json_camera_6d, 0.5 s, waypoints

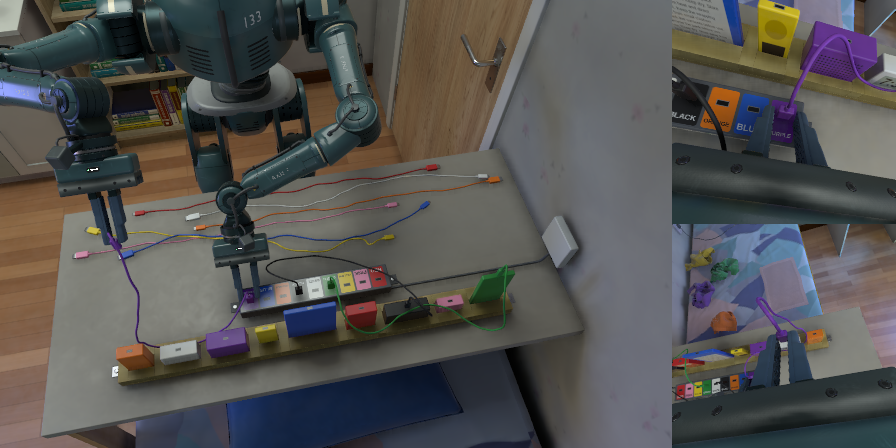R -345 18 800, 13 96 23, -98 16 -10, 10. L -185 146 1093, 12 96 26, -98 15 -11, 23. Base. Camera 1052, 0 -53 -85
{"right": {"position": [-0.345, 0.018, 0.800], "rotation": [0.134, 0.214, -0.967, -0.982, 0.160, -0.101], "gripper": 0.010}, "left": {"position": [-0.185, 0.146, 1.093], "rotation": [0.144, 0.238, -0.961, -0.982, 0.150, -0.111], "gripper": 0.023}, "base": [0.000, 0.000, 0.000]}

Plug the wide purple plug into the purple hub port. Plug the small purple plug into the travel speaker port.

{"right": {"position": [-0.326, 0.029, 0.818], "rotation": [0.134, 0.214, -0.967, -0.982, 0.160, -0.101], "gripper": 0.000}, "left": {"position": [-0.191, 0.080, 1.073], "rotation": [0.145, 0.249, -0.958, -0.983, 0.150, -0.110], "gripper": 0.023}, "base": [0.000, 0.000, 0.000]}
